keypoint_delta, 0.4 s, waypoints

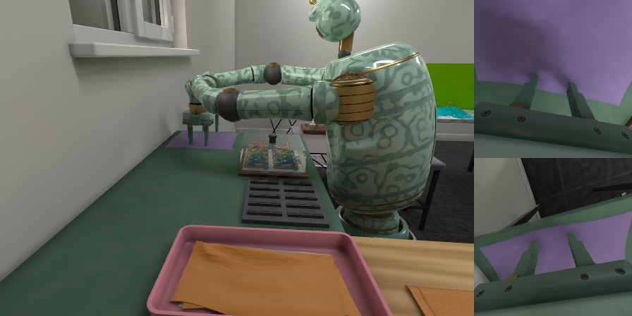R -123 323 1261, 0 100 1, 99 0 -14, 50. L -150 325 1055, -2 100 0, 99 2 -14, 50. Base. Camera 346, 0 35 94, 100 -1 0

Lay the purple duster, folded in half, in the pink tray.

R500510501500500500500500500 L501510500 B500500500
